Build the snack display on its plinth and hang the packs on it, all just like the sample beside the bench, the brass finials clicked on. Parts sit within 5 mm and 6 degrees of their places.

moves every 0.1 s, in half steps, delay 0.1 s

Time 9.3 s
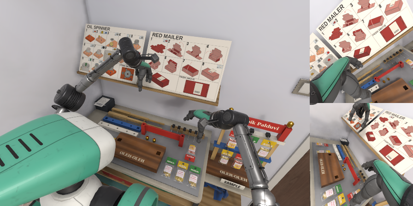C536 R544624375480597514469480593096t515488623i521606624m504606625r487607622l472604602e559612268 L490598419501600499460500408072t515498624i524412626m506409625r490460566l479461560e412598391

L471596531499500496500t500487500i500511500m500512500e431546536
L467596523499502496500t500488500i500505500m500512500e437556534
L466594522i500505500m500505500
L463594522t500498500i500504500m500505500
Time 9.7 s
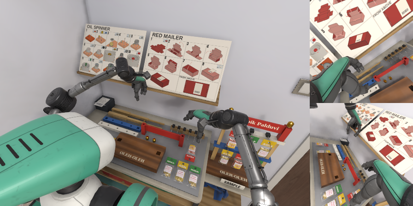C536 R544624375480597514469480593096t515488623i521606624m504606625r487607622l472604602e559612268 L483619426504600499460501408044t515483624i524423626m506424625r490460566l479461560e397608399

L460594521500500497500t500502500i500501500m500501500
L457592524t500492499i499505499m500506499r500499499l500499499
L456590528t500499500i500501500m501501500r500499500
L457588533t500493499i500504499m500504499l500500499
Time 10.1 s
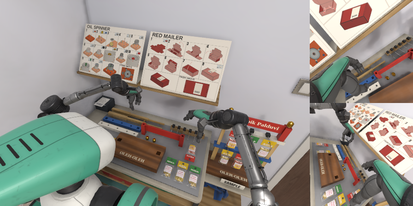C536 R544624375480597514469480593096t515488623i521606624m504606625r487607622l472604602e559612268 L475639431506600499460501408036t515479624i523428625m506428625r490460566l479461559e383621403

L459586538t500502500i500499500m500498500r500500501l500500501
L460584546
L460580551
L462576557501500502500
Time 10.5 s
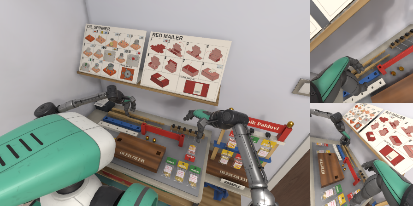C536 R544624375480597514469480593096t515488623i521606624m504606625r487607622l472604602e559612268 L466658440506600499460501408036t515479624i523428625m506427625r490460566l479461560e373631402

L466572564
L470568572
L473564579501500502500
L477558584503498503500e513512502
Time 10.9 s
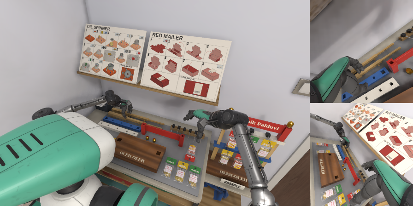C536 R544624375480597514469480593096t515488623i521606624m504606625r487607622l472604602e559612268 L459674455505600499460501408037t515479624i523427625m506427625r490460566l479461560e368638401

L483552587501498504500
L487546591
L491544593501498502500
L495538595503498503500
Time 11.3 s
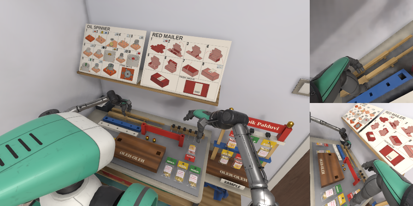C536 R544624375480597514469480593096t515488623i521606624m504606625r487607622l472604602e559612268 L455685474502600499461500408037t515479624i523427625m506427625r490460566l479461560e373641402

L499530584
L500520564501500502500
L502510538501500502500
L503500516
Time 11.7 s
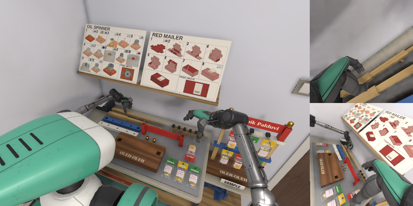C536 R544624375480597514469480593096t515488623i521606624m504606625r487607622l472604602e559612268 L454692490500600499461499408037t515479624i523427625m506427625r490460566l479461560e387643404

hold
hold
hold
hold
hold
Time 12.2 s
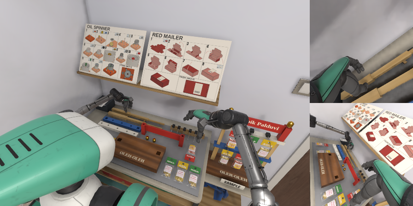C536 R544624375480597514469480593096t515488623i521606624m504606625r487607622l472604602e559612268 L454692491500600500461500408037t515479624i523427625m506427625r490460566l479461560e390643404

L500498500
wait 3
L501512502500498500500
L501526504
L501536504
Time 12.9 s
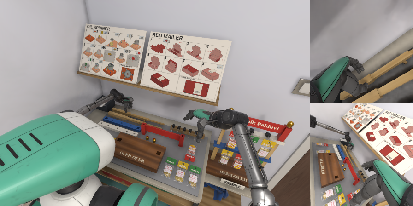C536 R544624375480597514469480593096t515488623i521606624m504606625r487607622l472604602e559612268 L455694491500600500462500408037t515479624i523427625m506427625r490460566l479461560e390643404

L501536504
L500532503
L500524500
hold
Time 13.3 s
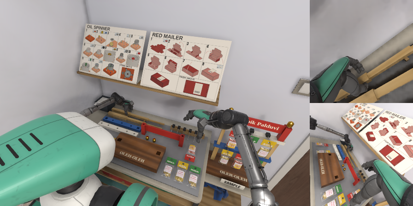C536 R544624375480597514469480593096t515488623i521606624m504606625r487607622l472604602e559612268 L455701492500600500462500408037t515479624i523427625m506427625r490460566l479461560e393647403

hold
hold
Lt500496500i500504500m500504500
L499500498
Li500504500m500504500
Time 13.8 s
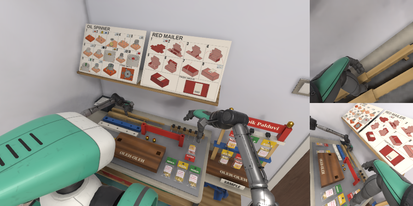C536 R544624375480597514469480593096t515488623i521606624m504606625r487607622l472604602e559612268 L455702492500600500462500408034t515478624i523429625m506428625r490460566l479461560e393647403

Lt500497500i500504500m500504500
L500500500t500497500i500504500m500504500
Li500504500m500504500
Lt500497500i500504500m500504500
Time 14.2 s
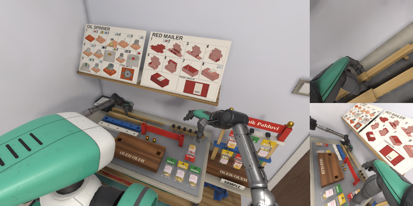C536 R544624375480597514469480593096t515488623i521606624m504606625r487607622l472604602e559612268 L455702492500600500462500408025t515474624i523434625m506433625r490460566l479461560e393647403

Lt500497500i500504500m500504500
Lt500499500i500502500m500504500
Li501500500m501500500
Lt501489497i500505498m500504498r500500498l500500498
Lt502478493i499510497m500508496r500500497
Lt503472490i498513496m499512495l501500497
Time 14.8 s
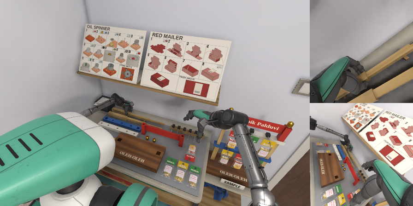C536 R544624375480597514469480593096t515488623i521606624m504606625r487607622l472604602e559612268 L455702492500600500462500408021t515473624i524437625m507437625r490460566l479461560e393647403

Li498513496m499512495r500500497
Li497514495m499513495r500500497l501499497
L499498496r500500497
Lr500500497l500500498
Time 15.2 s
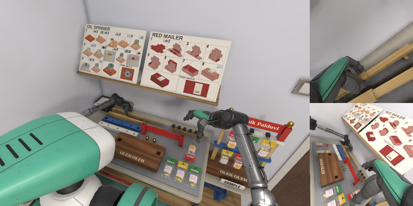C536 R544624375480597514469480593096t515488623i521606624m504606625r487607622l472604602e559612268 L455702492500600500462500408018t516471624i524438625m506437625r490460562l479460556e393647403

L499500496r500500497l500500498
L497500497
Lr500499497l500499498
hold
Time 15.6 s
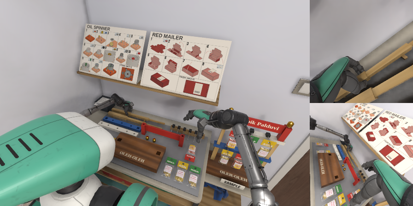C536 R544624375480597514469480593096t515488623i521606624m504606625r487607622l472604602e559612268 L454702491500600500462500408018t516471624i523437625m506438625r490460559l479460554e391648403

hold
L500478500t502474490i499514495r499499499l500499498e495484504
L500454497500500497500
L506434479501502489500
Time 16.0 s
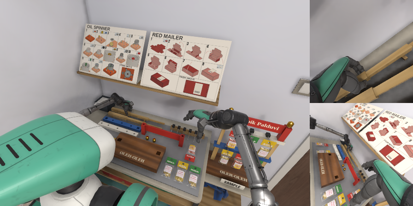C536 R544624375480597514469480593096t515488623i521606624m504606625r487607622l472604602e559612268 L454699491500600500462500408018t516471624i523438625m506438625r490458557l478458551e391646403

L514428458500504479500r500498499
L520432438502504475500
L528440420503506473500
L534448412503506473500
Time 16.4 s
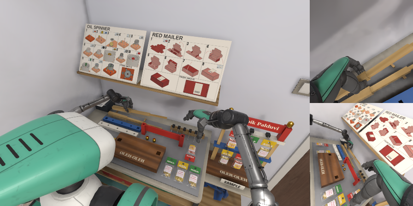C536 R544624375480597514469480593096t515488623i521606624m504606625r487607622l472604602e559612268 L458685481515599501460507409018t516471624i524438625m506438625r490457556l478458551e379644403

L538452413502506475500e447498485
L541454413499506474500
L541454413498506473500
L544456414495504473500
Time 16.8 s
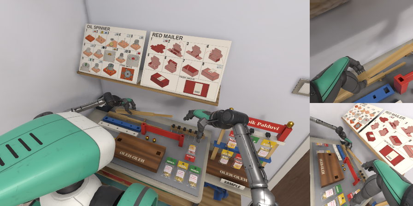C536 R544624375480597514469480593096t515488623i521606624m504606625r487607622l472604602e559612268 L467674462534594502459516410018t516471624i524438625m506438625r490457556l478458550e366644400

L544456416492504473500
L545458418490504474500
L549456420489504472500
L551458421486504469500e500506500
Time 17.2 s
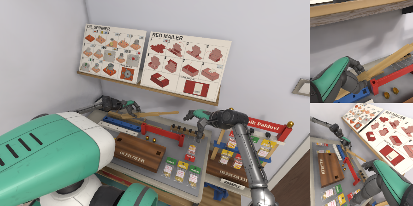C536 R544624375480597514469480593096t515488623i521606624m504606625r487607622l472604602e559612268 L477665444552585496460520410018t516471624i524438625m506438625r490457556l478458550e363646398

L549460422484506469500
L548462424481506469500
L547464429479504470500
L544470435479504470500
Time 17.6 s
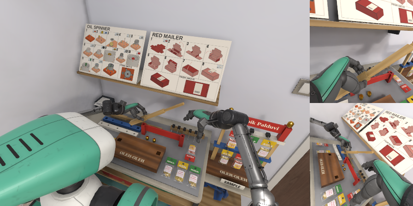C536 R544624375480597514469480593096t515488623i521606624m504606625r487607622l472604602e559612268 L489656427569570484462517409018t515471624i524438625m506438625r490457556l478458550e364648398

L542476439478504469500
L539482445478504469500
L536486450479504470500e519534494
L533494453478502472500e518540490
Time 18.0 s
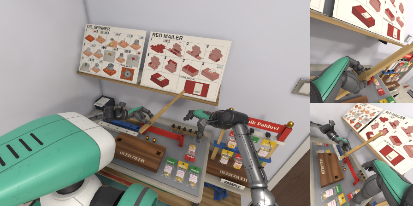C536 R544624375480597514469480593096t515488623i521606624m504606625r487607622l472604602e559612268 L498650414582549472462511408018t515471624i524438625m506438625r490457556l478458550e368655398

L530500452478502472500e519550486
L529508454479504470500e518562479
L525514459478504469500e519570470
L521526463479502467500e518578457
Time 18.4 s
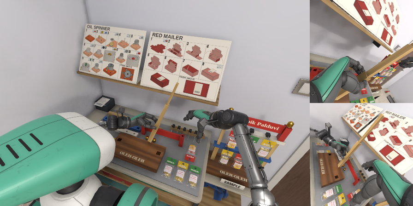C536 R544624375480597514469480593096t515488623i521606624m504606625r487607622l472604602e559612268 L505649403590525464462504408018t515471624i524438625m506437625r490457556l478458550e372665395

L516536467482500470500e516582446
L510540475487500476500
L505536488491500484500
L502524493
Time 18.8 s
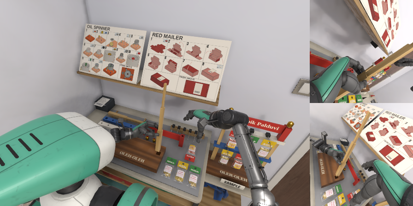C536 R544624375480597514469480593096t515488623i521606624m504606625r487607622l472604602e559612268 L508656397592503462462500408018t515471624i524438625m506437625r490457556l478458550e375682384

hold
L500500500
hold
L500498500499500498500
L498500501499498498500
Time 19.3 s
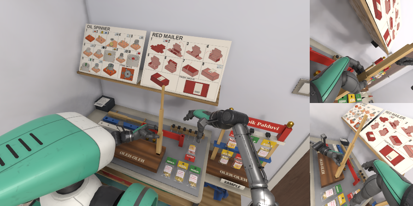C536 R544624375480597514469480593096t515488623i521606624m504606625r487607622l472604602e559612268 L508658397592501462462500408018t515471624i524438625m506437625r490457556l478458550e375685381

L497502505499496498500
L497504503t504474491m499513494
L500508500
L500508500
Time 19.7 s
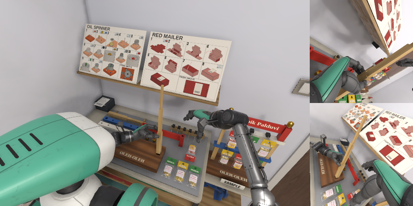C536 R544624375480597514469480593096t515488623i521606624m504606625r487607622l472604602e559612268 L508659398593499463463499407018t516471624i524438625m506438625r490457556l478458550e375686380

L500508500
L500508500
L499510498
L499510498
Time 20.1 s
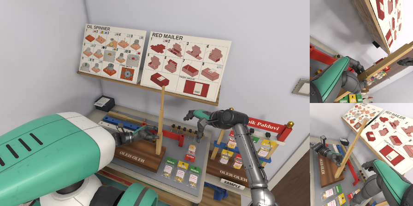C536 R544624375480597514469480593096t515488623i521606624m504606625r487607622l472604602e559612268 L508661398593499463463499407018t516471624i524438625m506438625r490457556l478458550e375687379

L500508500
L500504500
hold
hold
L500498500t501474490i497515495
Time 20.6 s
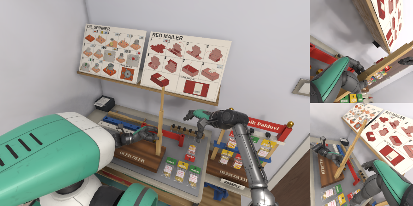C536 R544624375480597514469480593096t515488623i521606624m504606625r487607622l472604602e559612268 L508662398593499464464500407018t517471624i524438625m506438625r490457556l478458550e375688378

L500492500
L500486500
L500484500
hold
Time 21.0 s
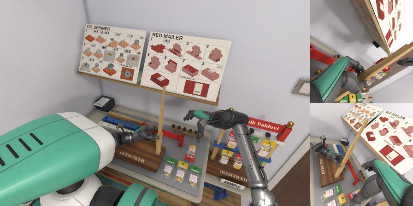C536 R544624375480597514469480593096t515488623i521606624m504606625r487607622l472604602e559612268 L508660398593499463463499407018t516471624i523438625m505438625r490457556l478458550e375687379

hold
hold
L499500498503500497500
L497502500505500493500
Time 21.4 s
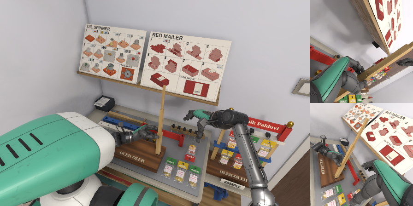C536 R544624375480597514469480593096t515488623i521606624m504606625r487607622l472604602e559612268 L508659398593499463463500407018t516471624i523438625m505438625r490457556l478458550e375687379

L497506500
L500506500
L500506500
L500508500
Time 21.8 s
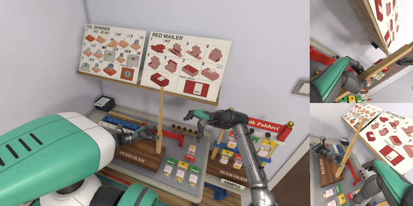C536 R544624375480597514469480593096t515488623i521606624m504606625r487607622l472604602e559612268 L508661398593497464464502407018t515471624i523438625m505438625r490457556l478458550e375688377

L499508498
L500506497
hold
L500500500
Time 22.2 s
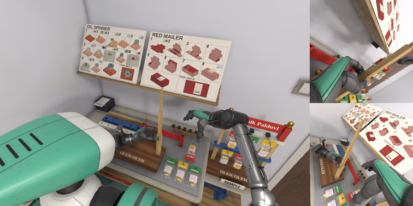C536 R544624375480597514469480593096t515488623i521606624m504606625r487607622l472604602e559612268 L508662397593497464464502407018t515471624i523438625m505438625r490457556l478458550e375689377

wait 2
L500508500
L500520500
L500526500
L500524500
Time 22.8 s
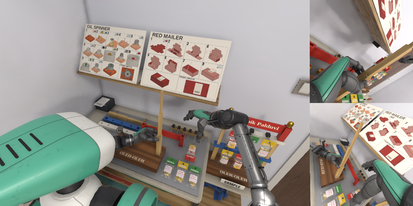C536 R544624375480597514469480593096t515488623i521606624m504606625r487607622l472604602e559612268 L508665398593497464464502407018t515471624i523438625m505438625r490457556l478458550e375690376

L500522500
L500520500
L500512500
hold
